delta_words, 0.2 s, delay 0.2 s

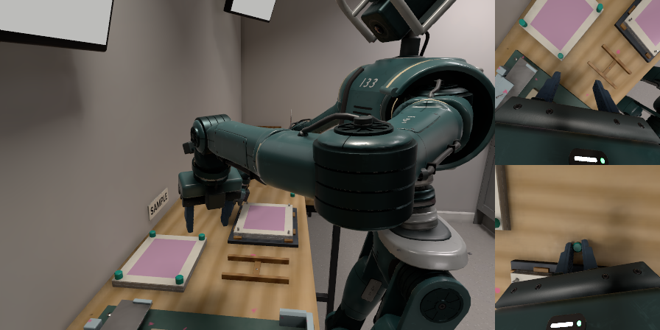R -76 465 966, -35 93 -5, -14 0 99, 17. L -82 299 601, -12 94 32, 93 0 37, 62. Base. Camera 482, 0 28 96, 100 0 0

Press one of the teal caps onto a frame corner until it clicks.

R right 1 up 41 near 3 tipaway 0 close 17 L right 0 tipaway 0 B500500500
